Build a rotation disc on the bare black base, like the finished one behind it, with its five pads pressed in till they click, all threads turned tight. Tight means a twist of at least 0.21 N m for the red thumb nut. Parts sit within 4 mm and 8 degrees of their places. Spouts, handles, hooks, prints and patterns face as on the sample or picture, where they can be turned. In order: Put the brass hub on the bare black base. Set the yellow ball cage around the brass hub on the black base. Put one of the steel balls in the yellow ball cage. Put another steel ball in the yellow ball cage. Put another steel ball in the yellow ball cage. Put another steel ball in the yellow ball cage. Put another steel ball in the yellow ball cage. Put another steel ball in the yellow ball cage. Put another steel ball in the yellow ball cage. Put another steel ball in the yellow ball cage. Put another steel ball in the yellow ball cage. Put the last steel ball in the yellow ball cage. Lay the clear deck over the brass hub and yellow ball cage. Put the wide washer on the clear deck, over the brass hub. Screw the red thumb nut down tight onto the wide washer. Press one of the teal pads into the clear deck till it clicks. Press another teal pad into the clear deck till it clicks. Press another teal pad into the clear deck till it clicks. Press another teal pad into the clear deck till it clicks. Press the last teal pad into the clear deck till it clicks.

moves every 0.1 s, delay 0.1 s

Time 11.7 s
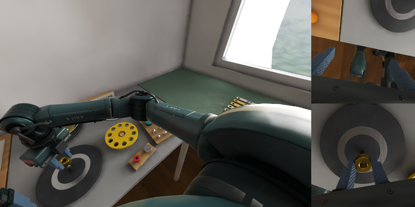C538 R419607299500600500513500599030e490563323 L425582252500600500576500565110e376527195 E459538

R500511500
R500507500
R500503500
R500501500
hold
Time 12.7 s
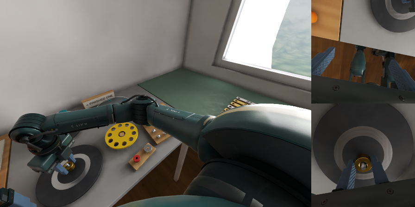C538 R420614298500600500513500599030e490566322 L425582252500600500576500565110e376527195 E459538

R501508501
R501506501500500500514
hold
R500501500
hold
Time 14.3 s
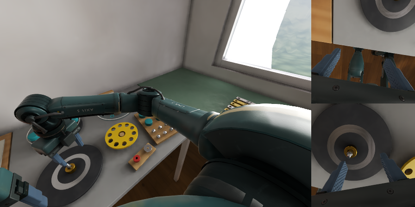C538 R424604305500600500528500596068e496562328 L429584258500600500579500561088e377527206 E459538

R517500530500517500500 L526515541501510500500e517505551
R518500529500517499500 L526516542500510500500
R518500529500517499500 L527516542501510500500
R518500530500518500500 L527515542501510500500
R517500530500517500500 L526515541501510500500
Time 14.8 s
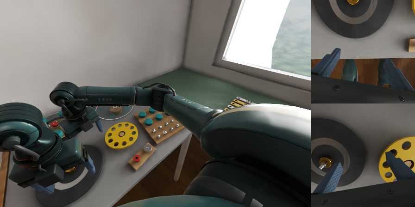C538 R434603321500600500557500582088e507563335 L443592280500600499589501545088e387530234 E459538

R517500530500517500500 L526516541501511500500
R517500529500517500500 L526516541501510500500
R517500529500517500500 L525514540500510499500
R518500530500517500500 L523513537500509499500
R518500530500517500500 L517510528501507500500
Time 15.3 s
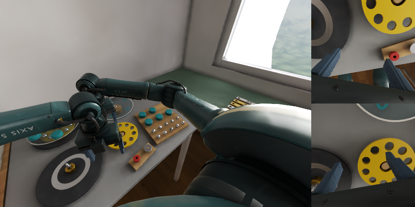C538 R444603339500600500582500557088e518563339 L459601304500600499597500525088e404537254 E459538

R518499530500518500500 L512507519501505500500
R517499529500517500500 L506503510501502500500
R517500529501516499500
R514500524501514499500
R510500518500511500500
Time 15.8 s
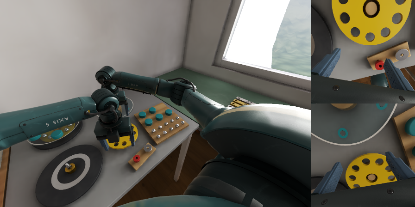C538 R454603355500600500596500528088e527562341 L465605313500600500598500518088e413540260 E459538

R506500510
hold
hold
hold
hold
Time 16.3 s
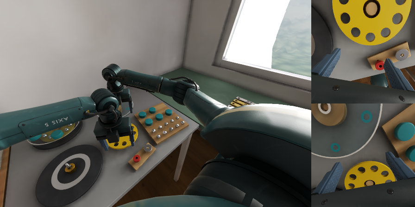C538 R457603360500600500598500518088e529561342 L465605313500600500598500518088e413540260 E459538

hold
R499500499
hold
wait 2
R501509493 L498510503
R501518487 L496519506
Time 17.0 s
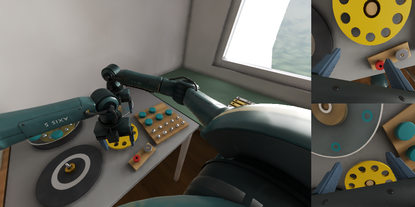C538 R456603359500600500598500518088e528561342 L465605313500600500598500518088e413540260 E459538

R501523487 L496521506
R501521489 L498519506
R501516492 L499515505
R501511496 L499509503
R501505498 L500504501
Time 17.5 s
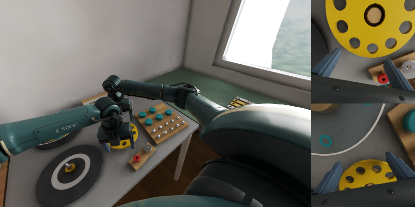C538 R457613354500600500598500518088e530566341 L463614316500600500598500518088e414545261 E459538

hold
R500500500 L500500500
R500500500500501500467 L500500500500500500467
hold
R500500500500500500500 L500500500
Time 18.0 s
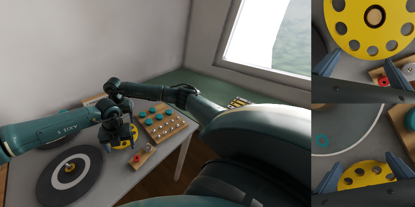C538 R457615353500600500598500518084e531567340 L463615317500600500598500518083e415546261 E459538

hold
hold
hold
hold
hold
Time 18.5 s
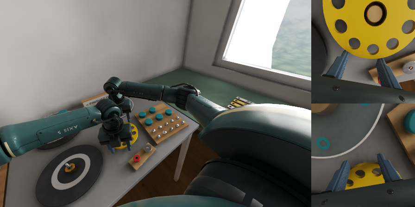C538 R457614354500600501599500517056e531567340 L464616316500600499598500518056e414546261 E459538

R500490495 L498489504
R499480495 L497478504
R496475492499500500500 L493473500502501500500
R491478487498502500500 L487475495502502500500
R483485478498504500500 L477483486502504500500
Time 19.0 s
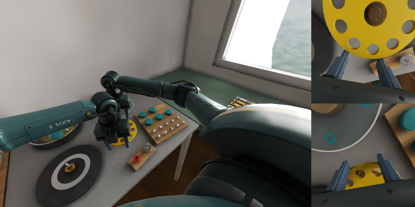C538 R456606353500600502599500516056e530564341 L462607314500600499599500516056e413542260 E459538

R476493470498505500500e476504494 L467492479502506500500e468489476
R472498466498506500500 L462497474501507500500
R471500465498507500500 L461498474501507500500
R471500465498507500500 L462498474502507500500
R471500465498507500500e471498490 L462498474502507500500
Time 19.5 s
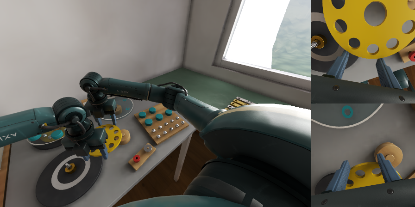C538 R443604340500600502600500504056e518565338 L445605301500600498600500505056e397538248 E459538

R470500464498507501500e471493490 L461498473502508500500
R470499464499507501500e471494488 L462498474502508500500
R471499464499507501500 L463498475502507500500
R472500465498506501500 L465499476501507500500
R477500471498505501500 L472498482501506500500
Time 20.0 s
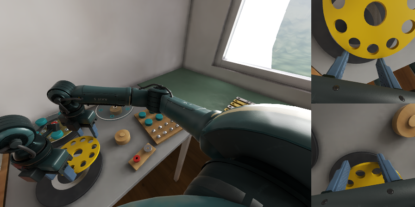C538 R428604324501600502600500490055e503563333 L424605285500600499600500491056e382537227 E459538

R483499478498503501500 L480498488502504500500
R491499486498501501500 L491498496
R496500491 L497499501
R498500494
hold
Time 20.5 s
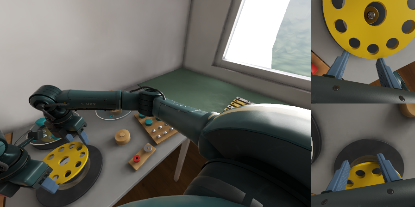C538 R423604318501600502599500486055e496563328 L417605279500600499599500487056e378538216 E459538

R498500494
R498505494 L500504503502501499500
R497511493498500501500 L499509503
R498515493 L500514503
R498517494 L501516504
R498516495 L501516504
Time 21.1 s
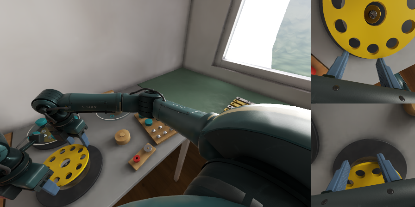C538 R423608318500600501599500485055e496565328 L416609279500600499599500486056e378540216 E459538

R499514495 L501513504
R499510495 L501509504
R498507495 L501506504
R498505495499500500500 L501504504
R498504495 L501503504
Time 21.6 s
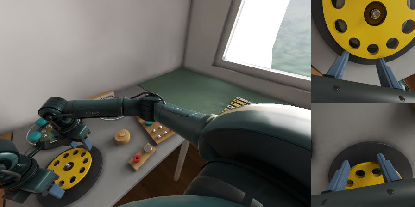C538 R423614318500600501599500485055e497567327 L416615279500600499599500486056e378543217 E459538

R499503495 L501501504
hold
hold
hold
R498504494 L501503504
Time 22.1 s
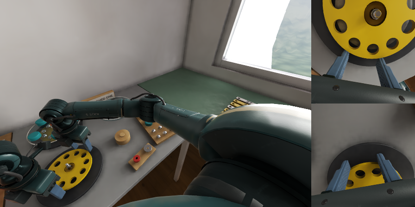C538 R423616318501600501599500485055e496568327 L416617279500600499599500486056e378544217 E459538

R498508495 L501507504
R498508495 L501507504e501500503
R498505495 L501504504
R499502496 L500501503
R499500497 L500499501
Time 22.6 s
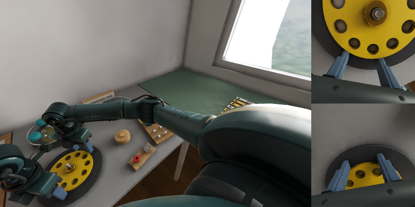C538 R422619318501600501599500485055e497569326 L416620279500600499599500486056e378544218 E459538

R499500499 L500498500
R499500500499500501532 L500499499501500500533
hold
hold
R500500501
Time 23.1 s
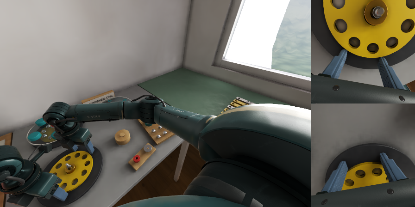C538 R422619318500600500599500485071e497570326 L416620278500600500599500486068e378544217 E459538

hold
hold
hold
hold
R500488500 L500488500
R500476500 L500476500
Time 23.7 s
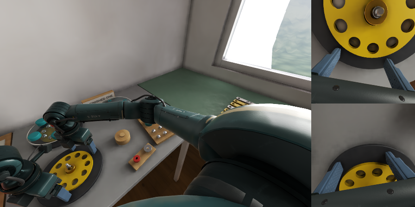C538 R422619318500600500599500485087e497569326 L416620278500600500599500486089e378544217 E459538

R502469501 L500470499
R507470502500500500460 L499468496
R520476507500501500460 L498468487
R534485511500501499460 L496470477500499500500
R544493515500501499460e541494524 L495471466499498500500
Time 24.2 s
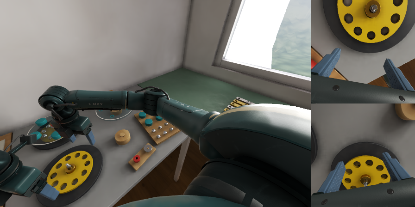C538 R428605320499600501599501484071e500564330 L416603274500600501599500486089e377537212 E459538

R550498516499502500463 L494472458499497500500
R552500517499502500500 L493472455500497500500
R552501517 L492473455500497500500e502492449
R552500518500502499500 L492474456499497500500e505494450
R552500518 L493476459499497500500e508498455
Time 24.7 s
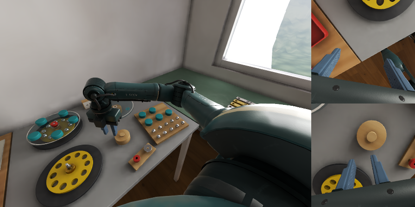C538 R456603329499600500598501482030e526563341 L412588252500600501600500491089e375532188 E459538

R552500518500502499500 L495482469e508499466
R552500517 L497488479499499500500e506501479
R551500517500502499500 L498494489
R550501518
R545506516500501500500
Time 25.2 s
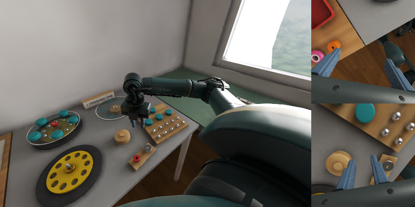C538 R484603338500600501598500478030e555560341 L410580239500600500600500494089e379532171 E459538

R536513512500501500500
R521518507
R508519503
R502512501
hold
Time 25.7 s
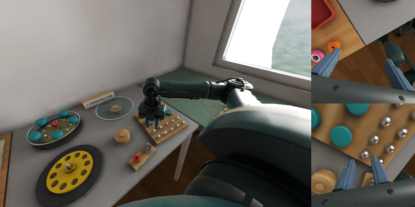C538 R497611342500600500597500477030e572558336 L410580239500600500600500494089e379532171 E459538

hold
hold
R502510500
R504519501
R504518501
R501511500
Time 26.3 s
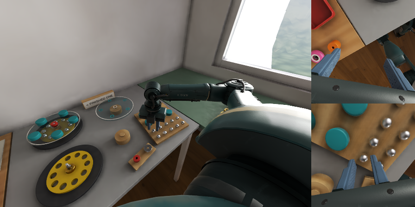C538 R498615342500600500597500477030e573560335 L410580239500600500600500494089e379532171 E459538

R500505500
R500502500
hold
R500500500500500500484
hold
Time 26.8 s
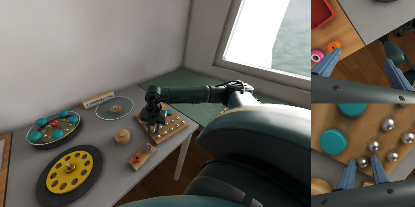C538 R498618342500600500597500477030e573560335 L410580239500600500600500494089e378532171 E459538

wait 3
R500500500500500500495
hold
hold
R500489500
R499478500
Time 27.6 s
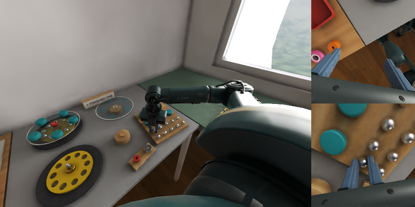C538 R498618342500600500597500477018e573560335 L410580239500600500600500494089e379532171 E459538

R498471500
R496471498
R487475493
R476482487
R465490481499501500500e463505512
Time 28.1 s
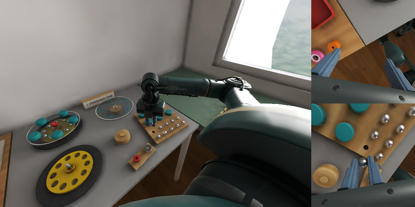C538 R494604340500600501597500477018e570558337 L410580239500600500600500494089e378532171 E459538

R458497477e455507511
R455500475e452508509
R455500475e449509505
R455500475e449509501
R456500475e451506498
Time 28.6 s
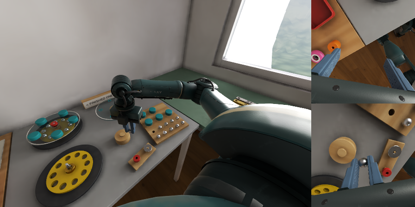C538 R473602329500600500597500476018e546562342 L410580239500600500600500494089e379532171 E459538

R456500475e452497497
R455500476e452490495
R455500476e453493491
R456500476
R456500475
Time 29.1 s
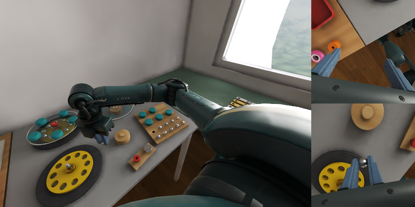C538 R447602315501600500597499476018e519561340 L410580239500600500600500494089e378532171 E459538

R455500475
R456500476
R456500476
R456500476
R457501476
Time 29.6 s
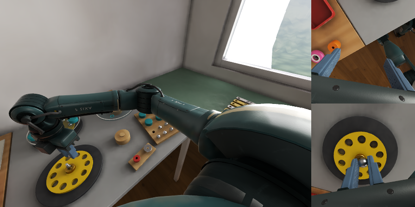C538 R425602303501600500597499476018e494559328 L410580239500600500600500494089e379532171 E459538

R463507480
R471513484
R483517491
R493517497
R499511500
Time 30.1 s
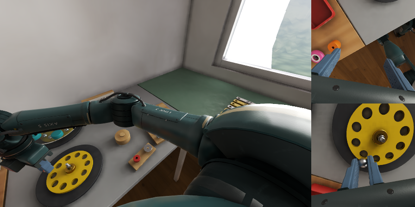C538 R407608293501600500597499476018e479558313 L410580239500600500600500494089e379532171 E459538

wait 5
R500500501
hold
hold
hold
R501506498
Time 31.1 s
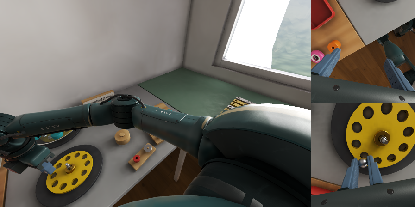C538 R407610293500600500597500476018e479559313 L410580239500600500600500494089e379532171 E459538

R501513497
R501515498
R500514499
R500511499
R500506499500500500510
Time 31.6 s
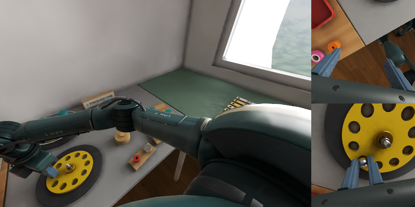C538 R407616293500600500597500476018e479562312 L410580239500600500600500494089e379532171 E459538

R500502500500500500506
hold
hold
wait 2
R500489500
R501477500
